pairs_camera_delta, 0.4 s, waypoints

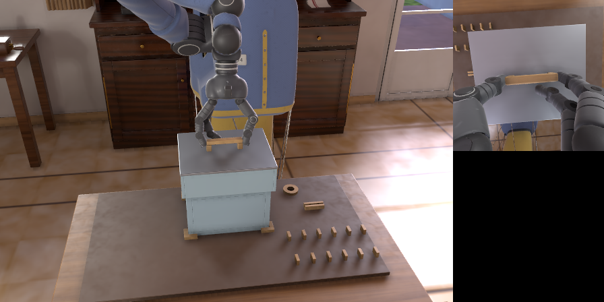R 0 -35 1250, 0 96 28, -100 0 1, 73, tips 0 -53 176, 15 62 178, -15 24 174. Base. Camera 893, -1 -85 -53

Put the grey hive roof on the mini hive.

position x=+0 y=-1 z=-1 grip=+7 thumb thumb_x=+0 thumb_y=-4 thumb_z=+0 index index_x=+0 index_y=+4 index_z=+0 middle middle_x=+0 middle_y=+4 middle_z=+0 | base forward=+0 left=+0 turn_left=+0.0
